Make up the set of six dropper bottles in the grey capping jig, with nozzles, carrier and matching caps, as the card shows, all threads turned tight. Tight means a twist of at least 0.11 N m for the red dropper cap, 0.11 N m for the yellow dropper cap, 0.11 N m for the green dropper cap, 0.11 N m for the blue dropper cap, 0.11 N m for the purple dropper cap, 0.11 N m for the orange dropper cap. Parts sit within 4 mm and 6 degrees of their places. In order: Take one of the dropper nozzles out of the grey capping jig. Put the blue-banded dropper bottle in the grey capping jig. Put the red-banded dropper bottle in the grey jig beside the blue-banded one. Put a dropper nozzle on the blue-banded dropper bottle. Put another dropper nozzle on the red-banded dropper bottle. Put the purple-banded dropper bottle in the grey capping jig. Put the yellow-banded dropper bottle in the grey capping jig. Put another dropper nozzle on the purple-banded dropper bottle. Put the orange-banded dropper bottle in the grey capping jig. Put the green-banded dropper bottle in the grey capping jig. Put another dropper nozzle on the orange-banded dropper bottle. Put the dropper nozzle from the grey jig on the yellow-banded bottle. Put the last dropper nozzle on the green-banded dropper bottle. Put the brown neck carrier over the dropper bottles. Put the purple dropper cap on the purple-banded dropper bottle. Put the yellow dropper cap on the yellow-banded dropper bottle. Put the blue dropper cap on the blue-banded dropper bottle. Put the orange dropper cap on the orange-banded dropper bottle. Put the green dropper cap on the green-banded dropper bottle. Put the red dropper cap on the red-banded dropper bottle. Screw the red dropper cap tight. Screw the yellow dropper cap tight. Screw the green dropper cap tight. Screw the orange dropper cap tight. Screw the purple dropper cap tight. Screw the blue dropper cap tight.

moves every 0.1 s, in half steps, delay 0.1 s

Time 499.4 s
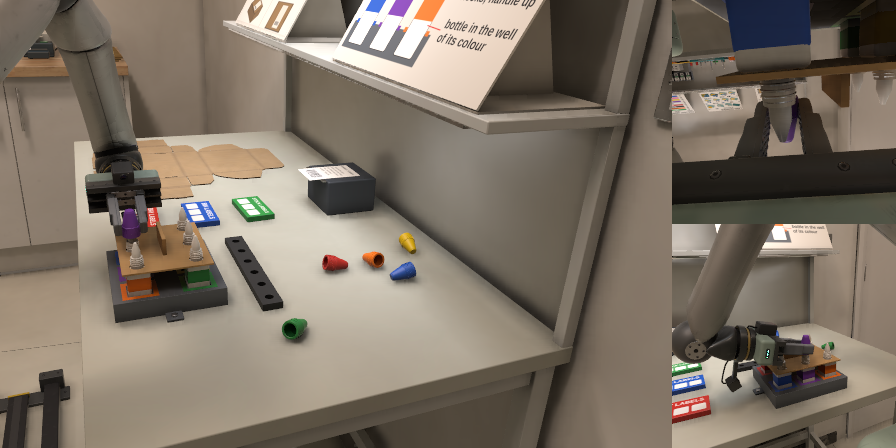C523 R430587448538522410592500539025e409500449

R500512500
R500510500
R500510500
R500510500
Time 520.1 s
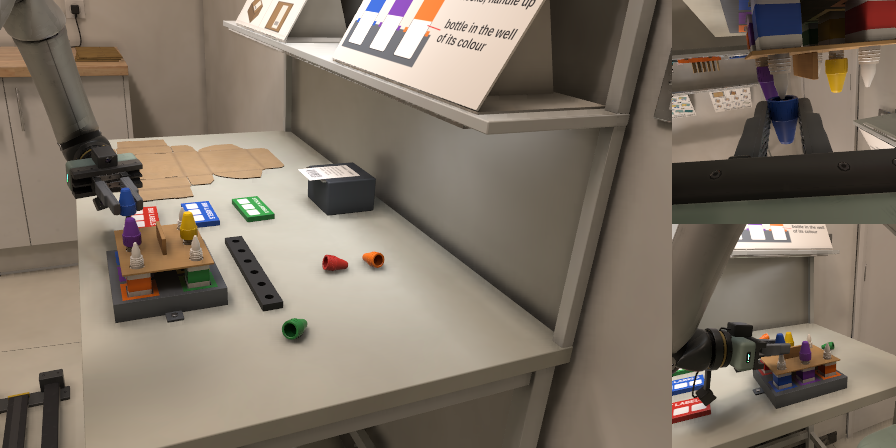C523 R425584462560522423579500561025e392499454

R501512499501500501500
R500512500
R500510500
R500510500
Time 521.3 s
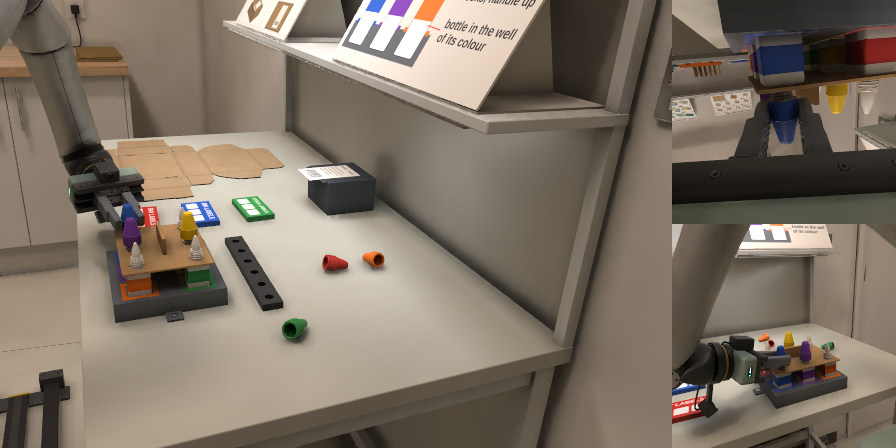C523 R425591462560522423579500561025e393502457

R500500500
hold
hold
hold
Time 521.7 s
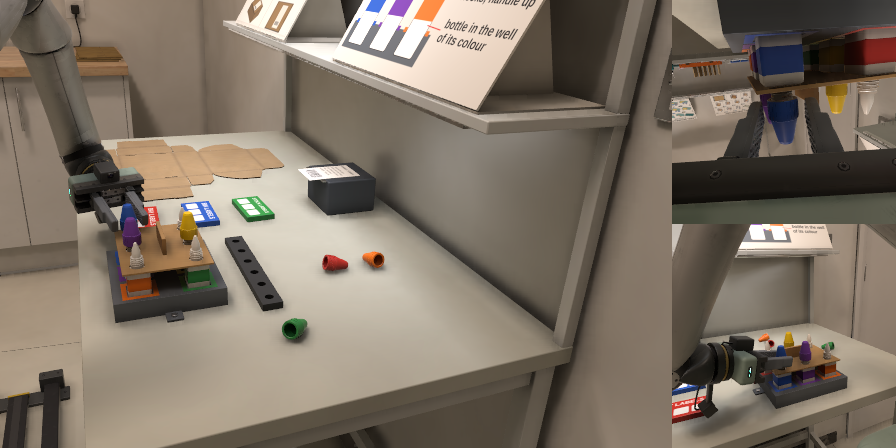C523 R425591462560522423579500561037e393502457

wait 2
R500490500
R503478500501500499500
R509464498512502492500
R514454495524506481500
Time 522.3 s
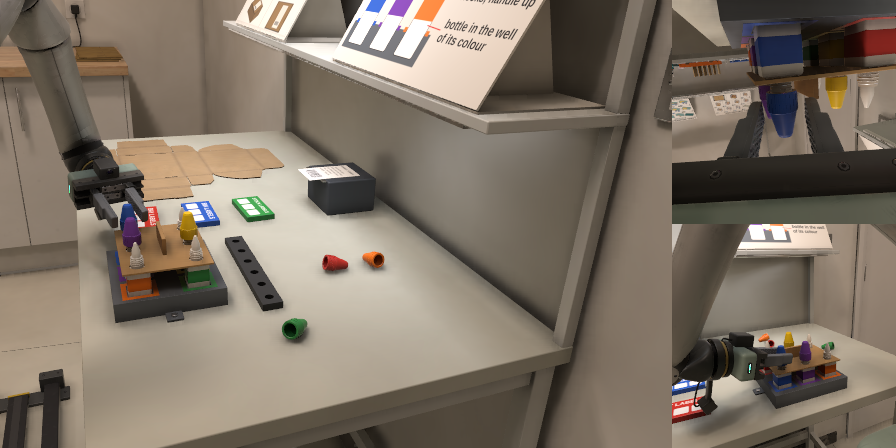C523 R425588462560523423579499561037e393501455

R529450493538512468500
R545454497552516459507
R562462500557522453500
R575470508560528451500
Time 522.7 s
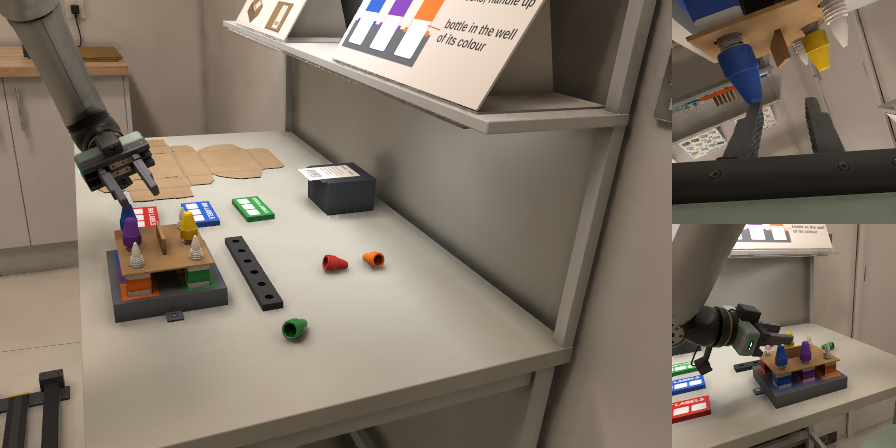C523 R430579461560529425580471553038e391491446

R586476514559532449500
R591480517558534450500
R593490519556536452500
R594502520556538452500
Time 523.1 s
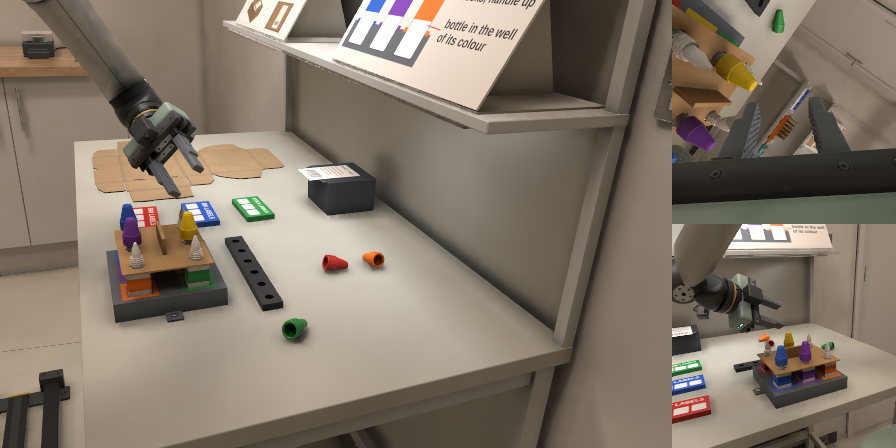C523 R447573463556541428567426511044e394488441

R595516522556540452500
R595530522555542453500
R594538523553544454500
R595542524552546456500
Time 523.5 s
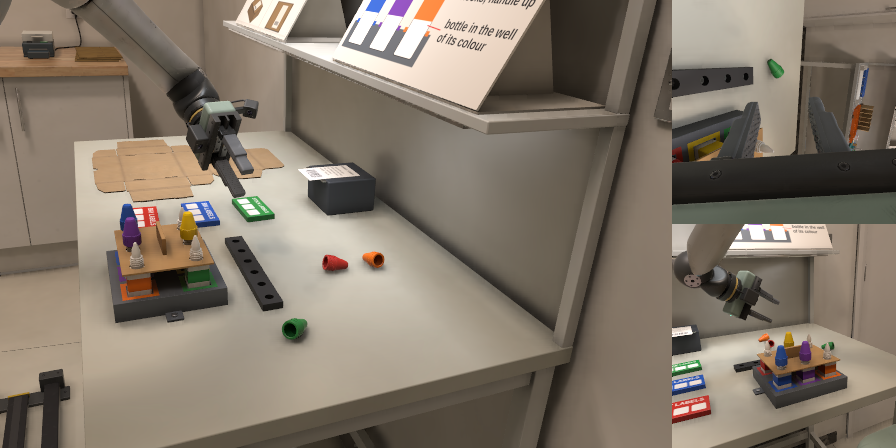C523 R471575468551552432525415453044e402494445

R597542523552548456500
R597544523550550454500
R594544523547552457500
R595544524547554460500
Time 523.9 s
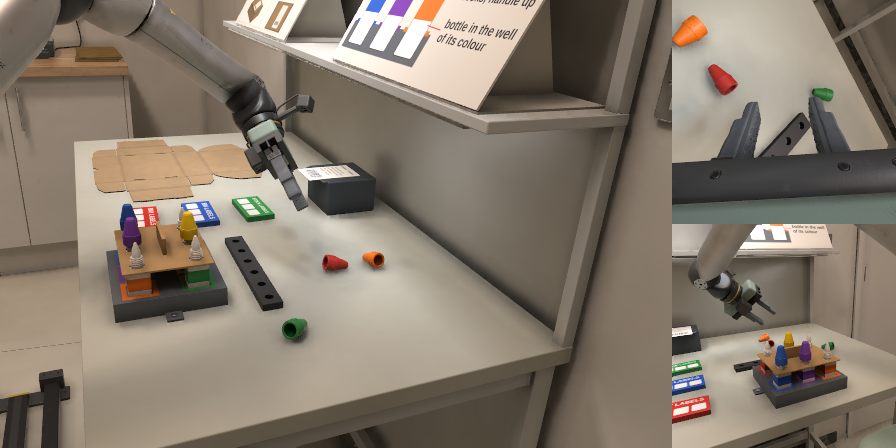C523 R493584473546562436474440424044e413505452

R594544523546556458500
R590544521543554461500
R573544518534544469500
R558542510525534477500
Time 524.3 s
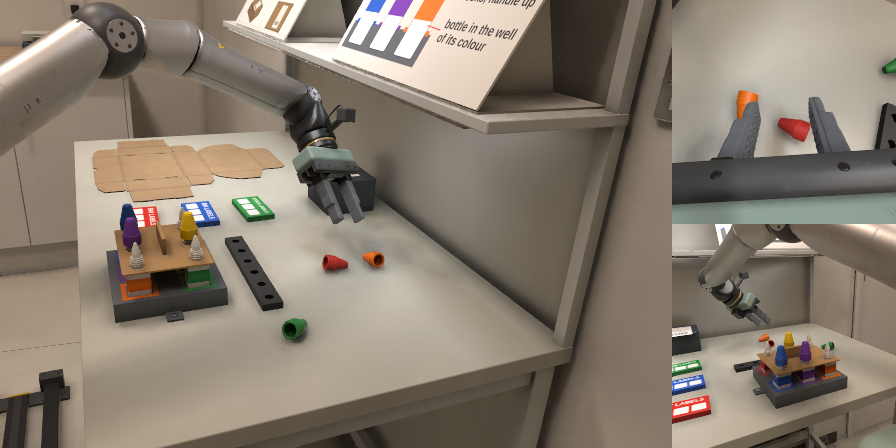C523 R514593478540570440429482432044e427524456

R535534506516522488500
R515524502509510495500
R504512502503502497500
hold
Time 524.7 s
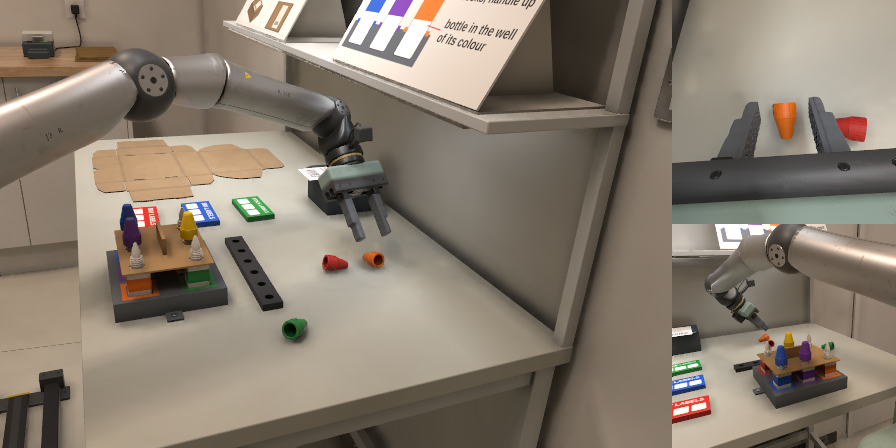C523 R522600480537573443416499445044e434536456

hold
hold
hold
R501512499
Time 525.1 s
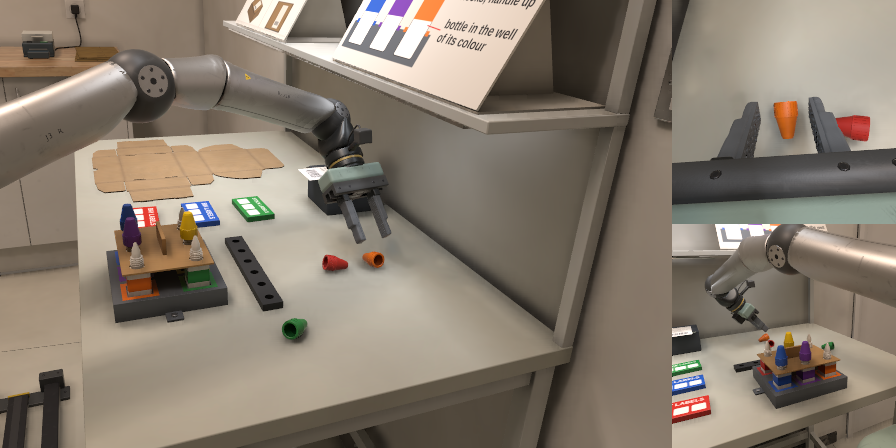C523 R523601480537573443416500445044e434536456

R502526496
R505538493
R506542492500500500497
R505534493500500500496
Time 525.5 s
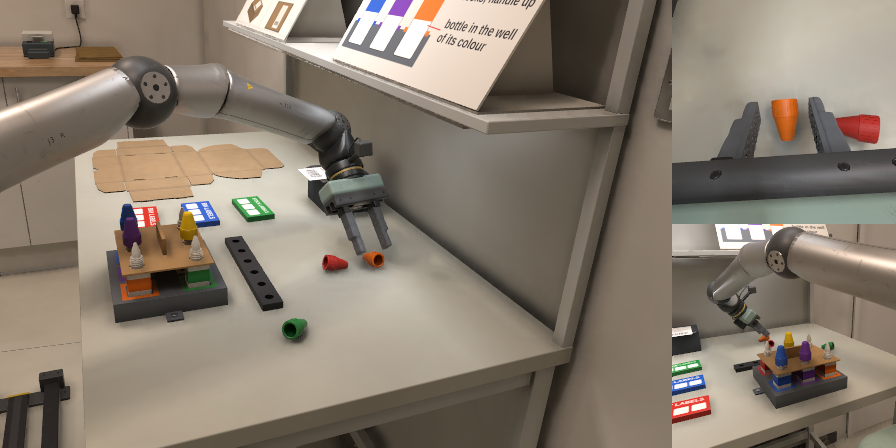C523 R523607479537573443416500445044e435538456

R502520496
R501508499500500500497
hold
R500500500500500500497
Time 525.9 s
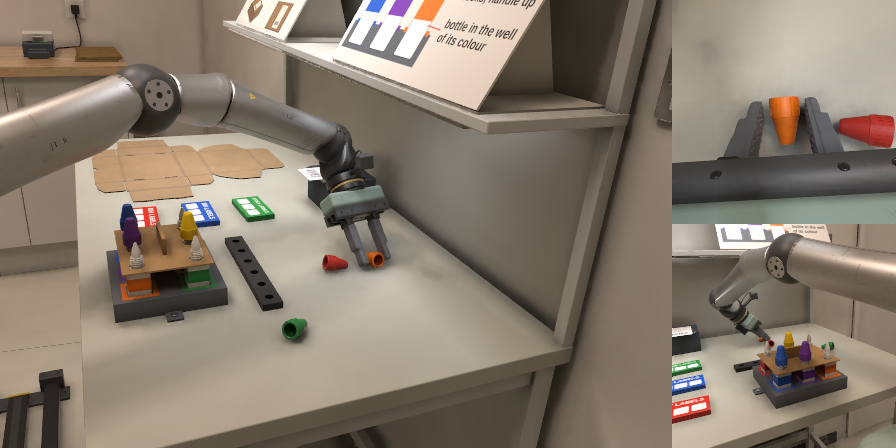C523 R524611478537573443416500445037e436541457

hold
R500498500500500500497
hold
R500500500500500500497
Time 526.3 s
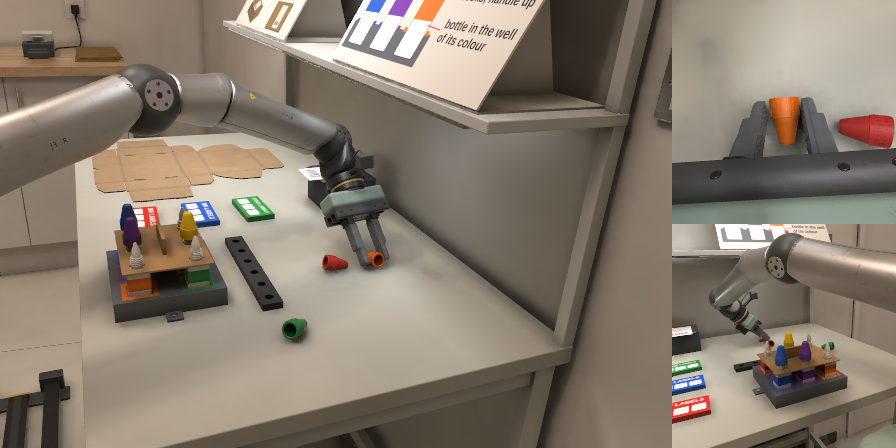C523 R524611478537573443416500445031e436541457

hold
R500500500500500500497
hold
R500500500500500500497
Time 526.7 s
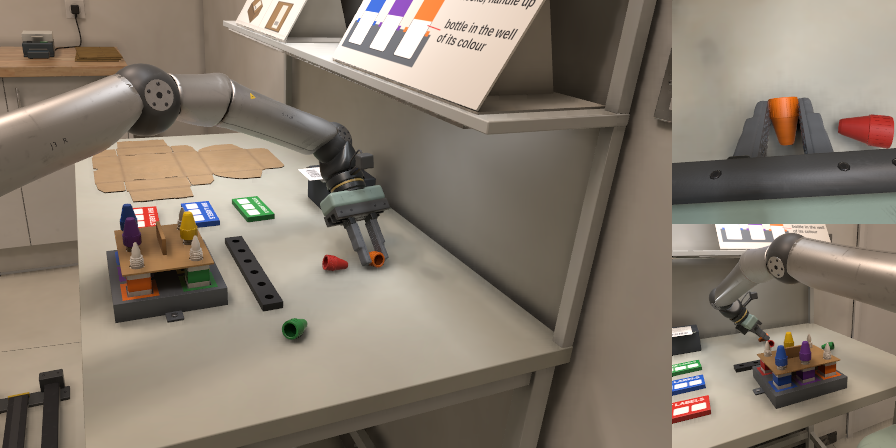C523 R524611478537573443416500445026e436541457

hold
hold
R500500500500500500496
R500500500500500500508
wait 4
R500492500500500500490
R496482498
R485468492503500500500
R472452487506500503500
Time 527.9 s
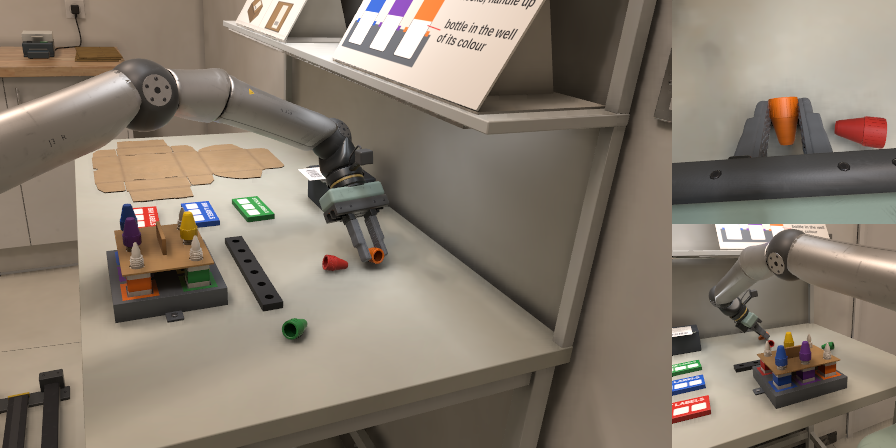C523 R523608478537573443416500445025e435539456

R451438479508500503500
R433430471510500505500e452380465
R424424464512502508500
R420428462515502508500
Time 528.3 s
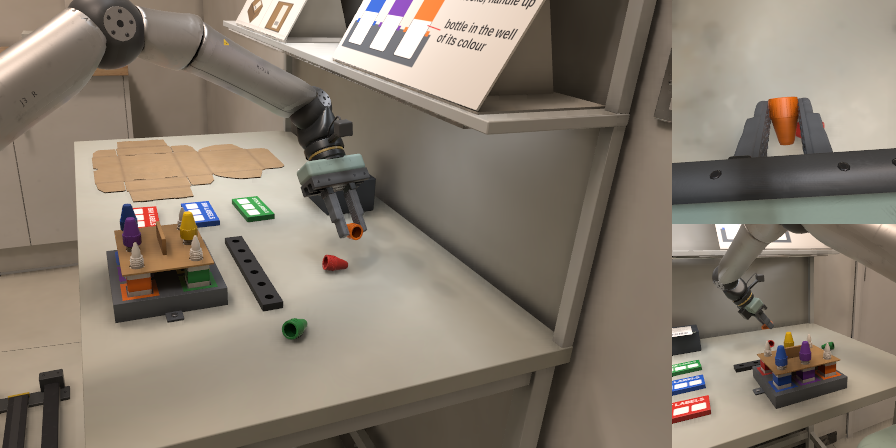C523 R511594472535578449417501445025e426517452

R415440463521502511500
R415452463529502514500
R420470462540502520500
R418484463547504525500
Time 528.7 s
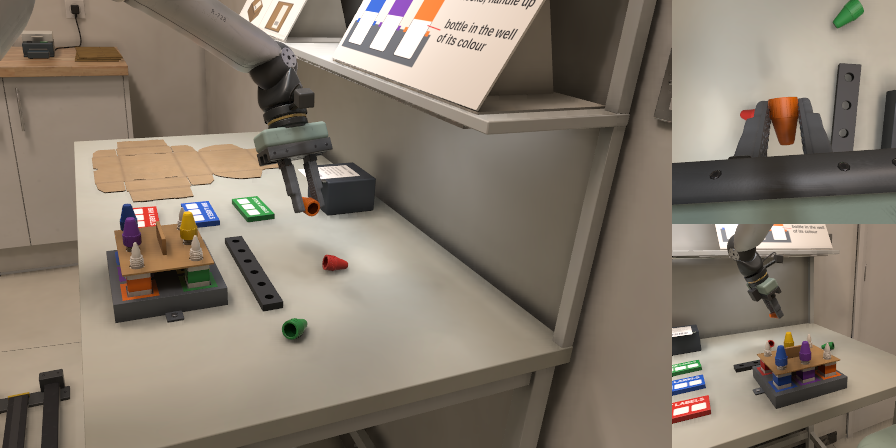C523 R493582464528589465416505446025e414493436

R420494465552504528500
R421498466557504530500
R420498465558504531500
R420500465558504531500
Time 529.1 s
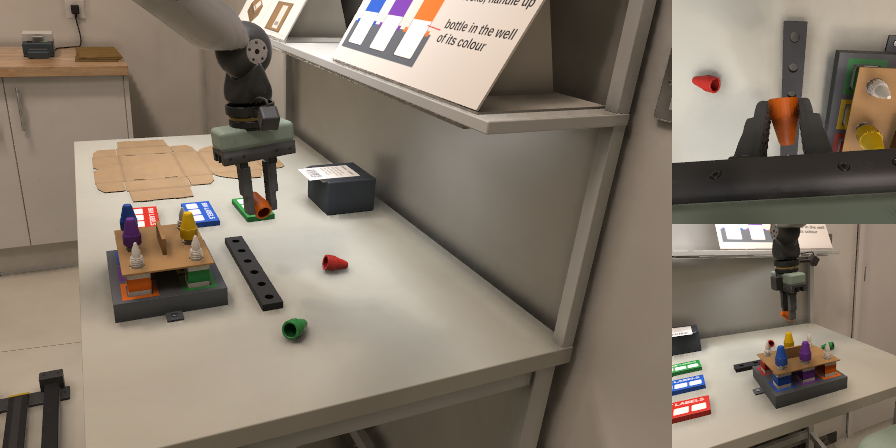C523 R474581456507600503413508451025e406478413

R420500465556504532500
R420498465556502532500
R421498466556502532500
R422498465556504532500
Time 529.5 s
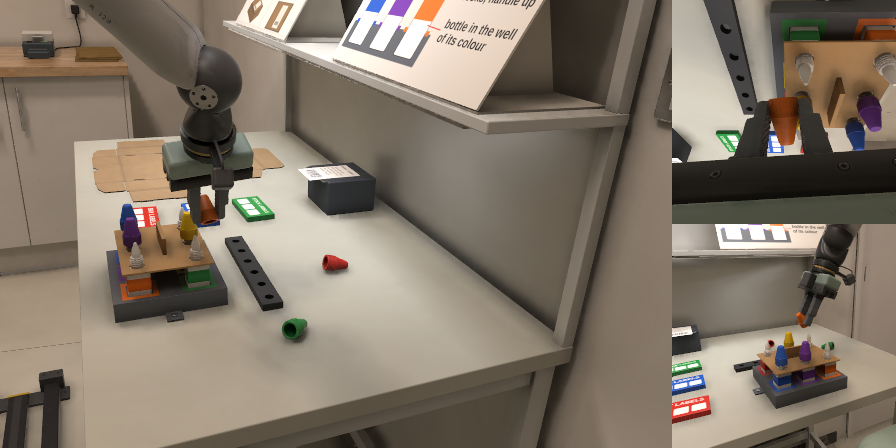C523 R456580448485588544410507457025e400472396

R427498467555502531500
R431498468552502531500
R442504475543500526500
R457508480533500519500
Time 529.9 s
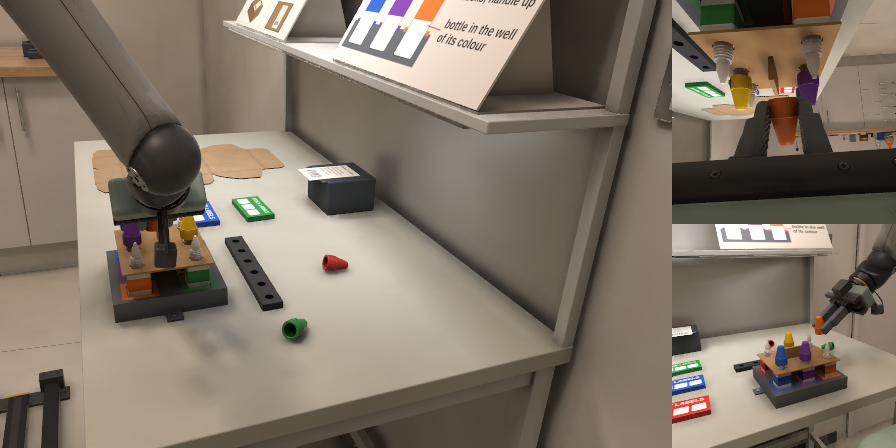C523 R439581440469559575408502461025e403472391

R475510487521500511500
R490510495508500506500
hold
R500502500
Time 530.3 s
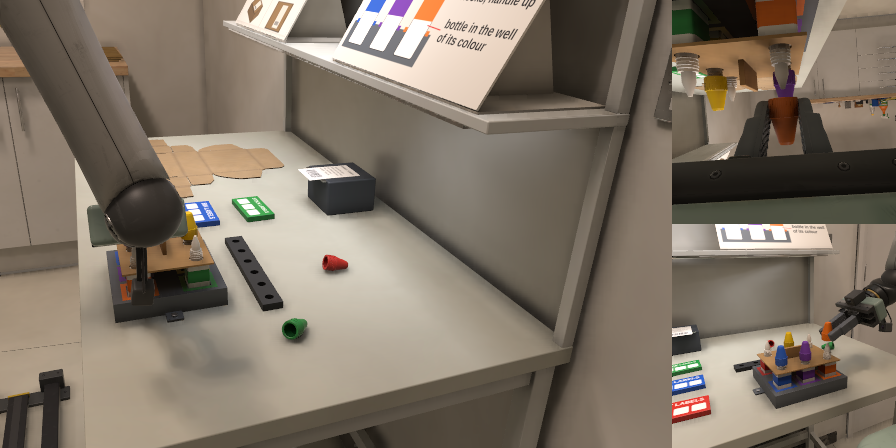C523 R434582438465547581408500461025e412475390

hold
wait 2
R500504500
R500508500
R500510500
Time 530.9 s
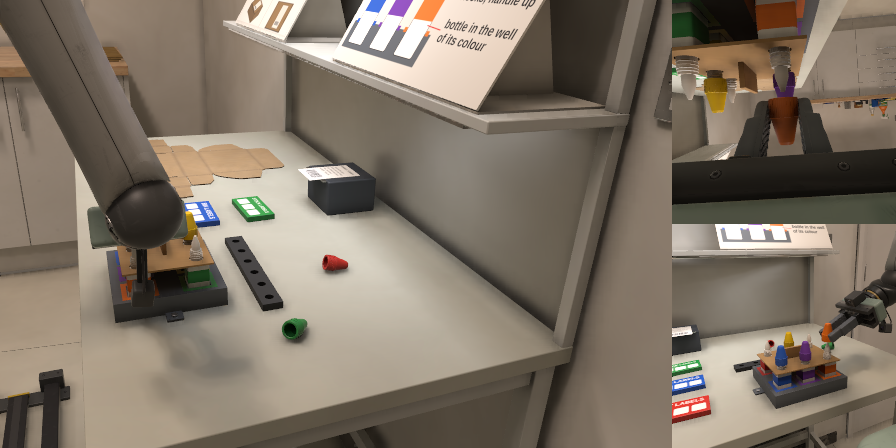C523 R434583438465547581408500461025e412476390

R500512500
R500512500499500499500
R500510500
R500510500
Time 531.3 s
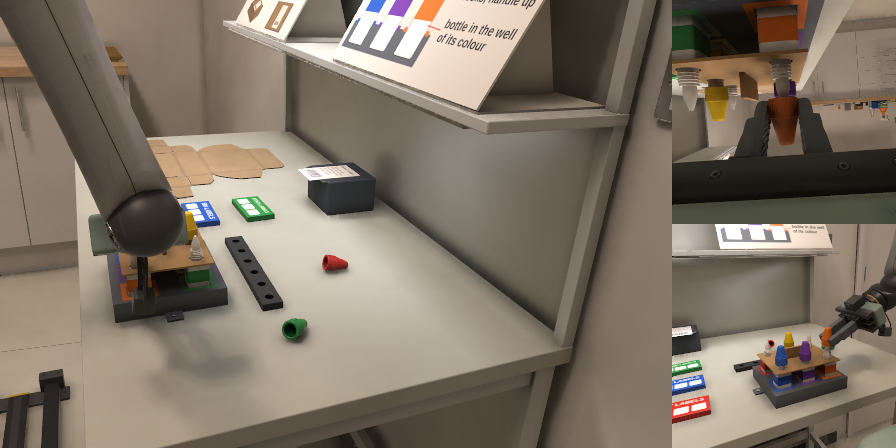C523 R434586438465547581408500460025e415477390

R503512500
R500512500
R500512500
R500510500
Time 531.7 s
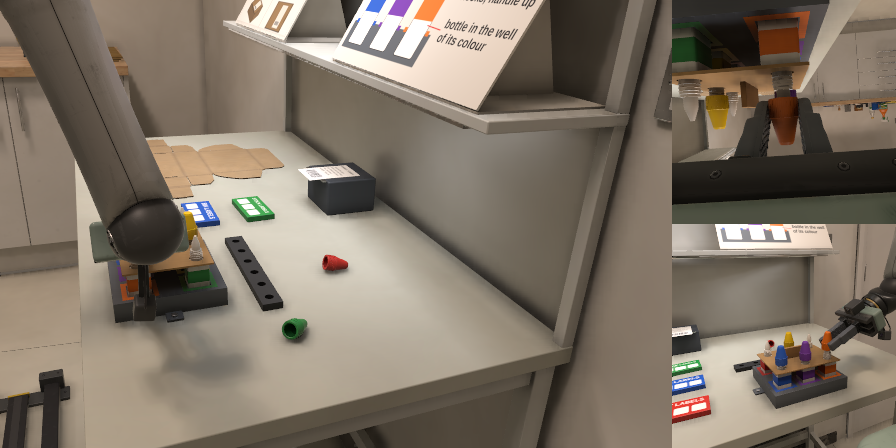C523 R434588438465547581408500461025e417478390

R500510500
R500512500
R500512500
R500508500
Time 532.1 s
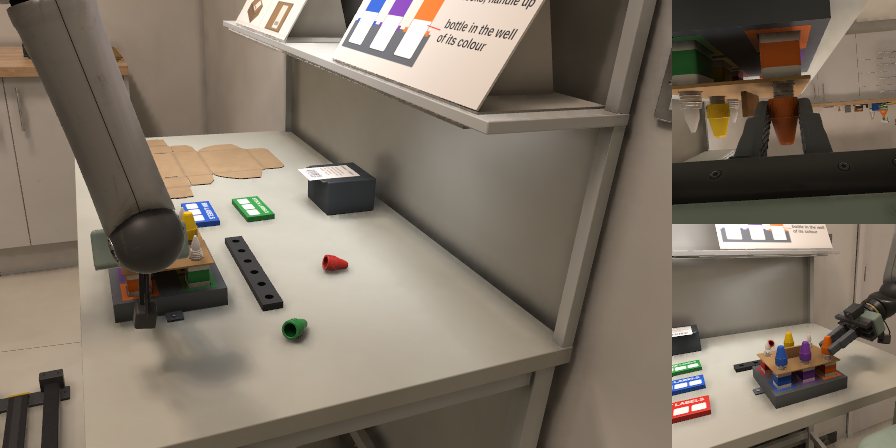C523 R434590438465547581408500461025e420479391

hold
hold
R500502500499502499512
hold
R500500500500500500500
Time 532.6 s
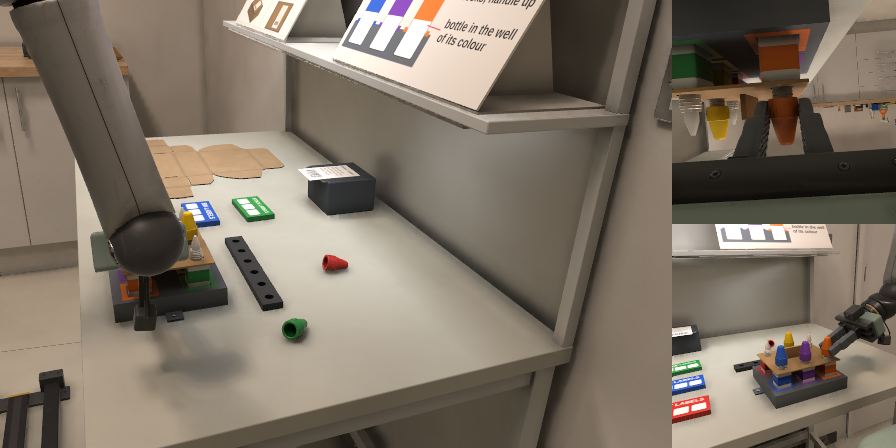C523 R434591438466548581408500461037e420479391

hold
hold
hold
hold
R500488500
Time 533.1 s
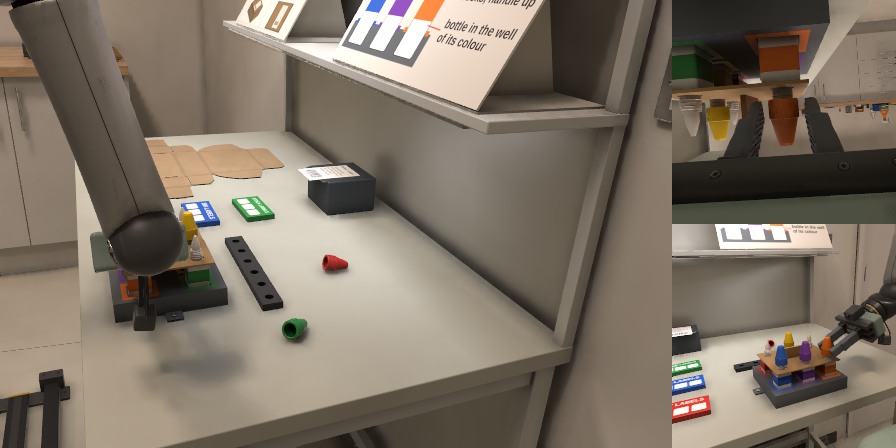C523 R434591438466548581408500461037e420479391

R503476500499500501500
R509456498491500502500
R520438495484502503500
R537438490469506507500
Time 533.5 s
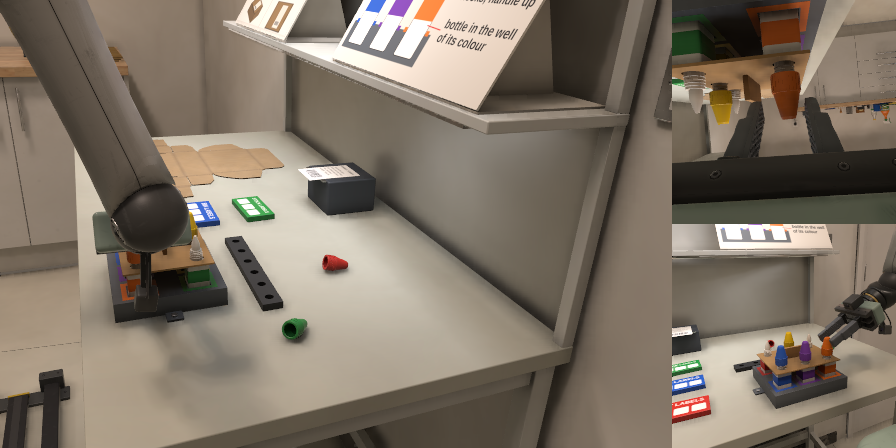C523 R436584438465551579408497461037e414476390

R559450487453510510507
R574468484440514511500
R584486480430520512500
R592498479426524508500
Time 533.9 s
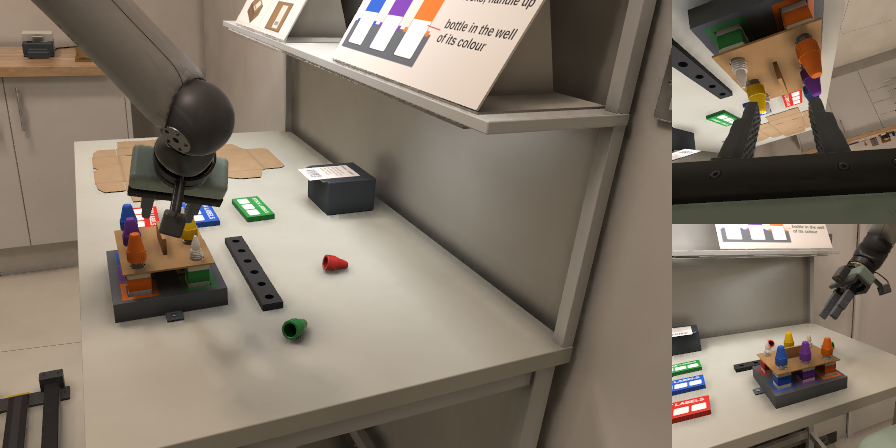C523 R447574435466572561406480471044e401472390

R593502478423526505500
R593504478422528500500
R593508478424528496500
R587520477431528492500
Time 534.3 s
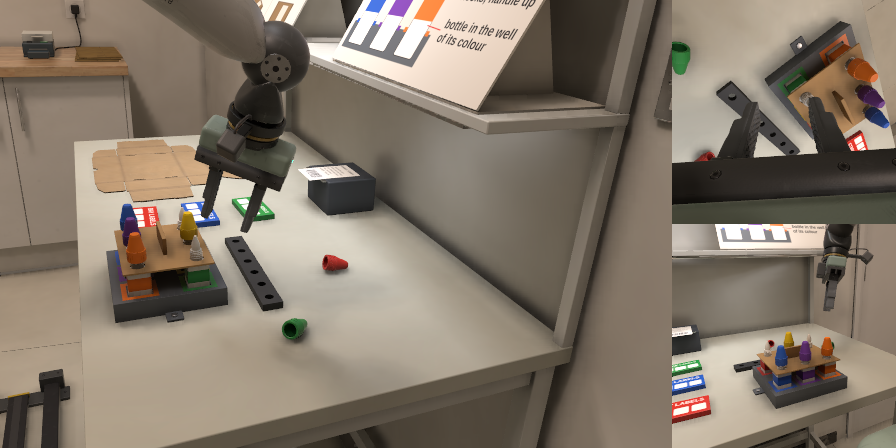C523 R471574429471595512405470511044e409475399

R579536480437526490500
R566564483444520489500
R554588486455516489500
R540592488468512491500
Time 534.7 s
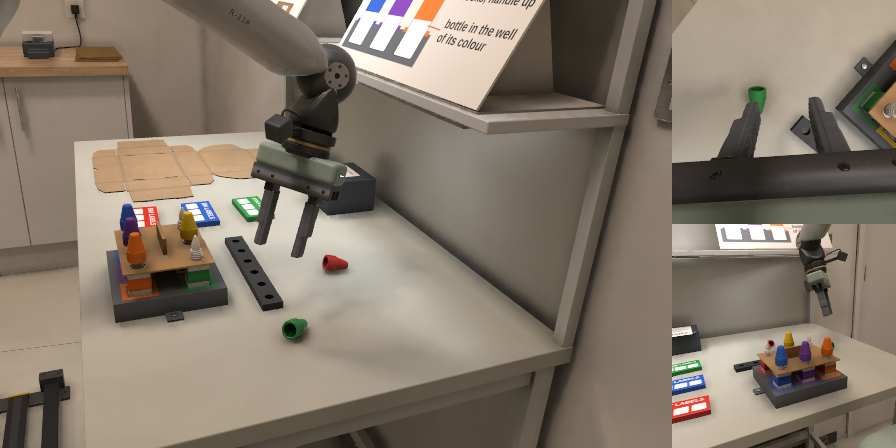C523 R488584425477593473408489538044e423486414

R526584490478508493500
R512562492486504496500
R504538496493502498500
R500516497
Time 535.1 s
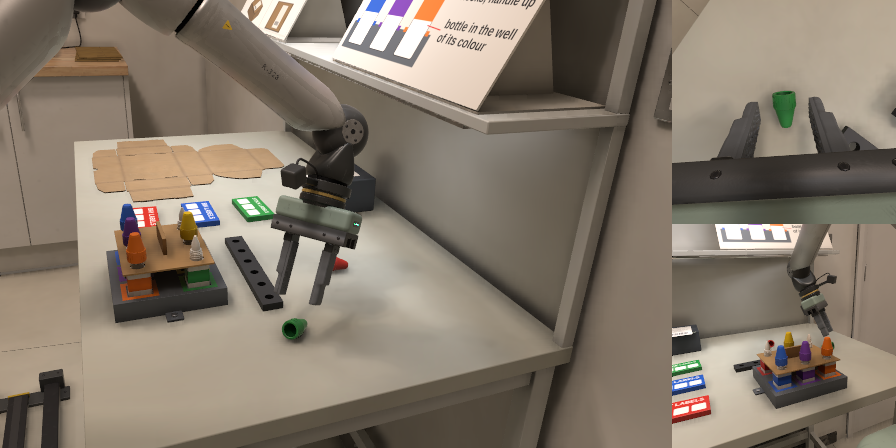C523 R493600423479589460410499544044e432497425

hold
hold
hold
hold
R499514499
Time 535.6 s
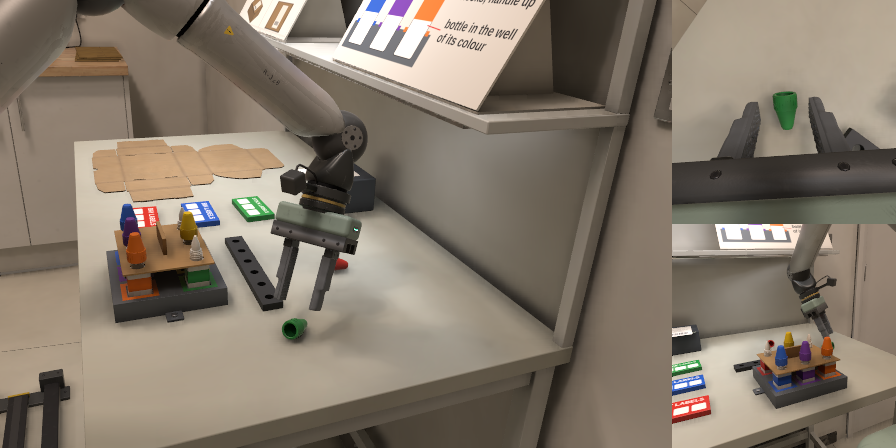C523 R493601423479589459410499544044e433498425

R497528497
R499538496
R497542494500500500497
R496534496500500500496
